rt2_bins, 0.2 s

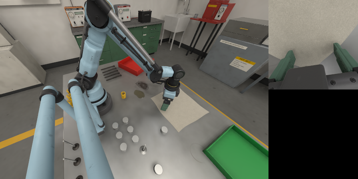R 346 -183 28, 0 0 -100, -73 -68 0, 94. Camera 38 -370 466, 33 60 -73, 88 -48 0

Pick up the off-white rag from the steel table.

0 128 127 123 127 129 127 0
